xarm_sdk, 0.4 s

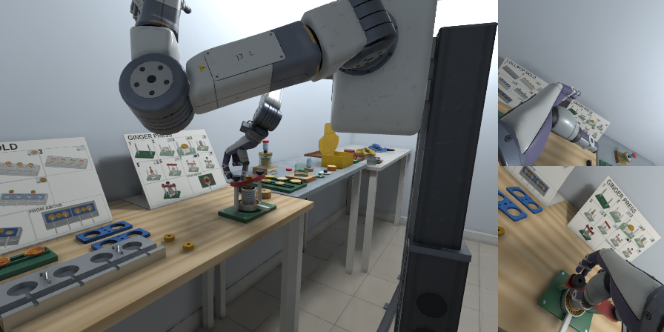R 451 -66 148, -1 -1 -100, 100 -9 -1, 33, tips 15 23 124, 24 71 125, 6 71 125, -10 40 66, -21 39 60. L 552 137 605, 24 -91 -34, -95 -29 9, 96, tips 15 12 123, 21 -106 124, 4 -106 125, -13 -107 122, -28 -104 102. Base. Camera 2 779 368, 42 -89 -19, -90 -43 1
right.set_servo_cartesian([451.0, -65.6, 147.5, -179.6, 0.4, 84.6])
right.set_gripper_position(295)
right.move_thumb(15.3, 22.6, 124.4)
right.move_index(23.9, 70.8, 125.2)
right.move_middle(5.9, 71.1, 125.2)
right.move_ring(-9.8, 40.0, 65.9)
right.move_little(-21.4, 39.4, 59.6)
left.set_servo_cartesian([552.4, 137.3, 605.3, 164.5, -69.5, -58.5])
left.set_gripper_position(850)
left.move_thumb(15.0, 12.0, 123.1)
left.move_index(21.1, -105.6, 124.2)
left.move_middle(4.0, -106.2, 125.3)
left.move_ring(-12.6, -106.9, 121.5)
left.move_little(-28.1, -104.4, 102.2)
base.move(0.0, 0.0, 0.0)

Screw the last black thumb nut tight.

right.set_servo_cartesian([450.9, -65.9, 148.4, -179.7, -0.1, 134.8])
right.set_gripper_position(206)
right.move_thumb(15.4, 27.6, 124.3)
right.move_index(23.9, 66.8, 125.2)
right.move_middle(5.9, 66.1, 125.2)
right.move_ring(-9.8, 39.9, 65.9)
right.move_little(-20.8, 39.4, 58.9)
left.set_servo_cartesian([552.4, 137.4, 605.3, 164.5, -69.5, -58.5])
